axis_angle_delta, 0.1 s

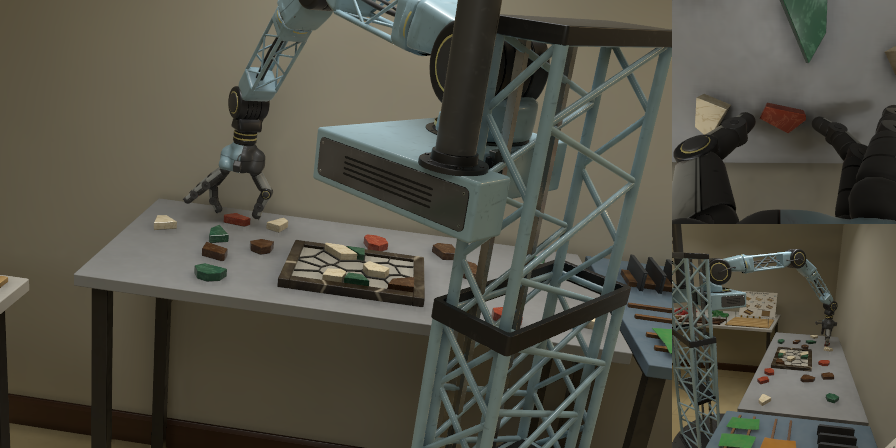R 886 -157 44, 3 2 -100, 74 67 4, 78, tips 0 -52 176, 30 124 157, 0 50 178, -30 125 157. Base. Camera -647 968 681, 68 -66 -33, -67 -74 11

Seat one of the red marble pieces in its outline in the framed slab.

position: 0.0 0.0 -1.1; rotation: -0.08 -0.98 -0.18 0.1; gripper: 7.3; thumb: 0.0 0.3 0.0; index: 0.0 -0.1 0.0; middle: 0.0 -0.4 0.0; ring: 0.0 0.0 0.0
base: 0.0 0.0 0.0
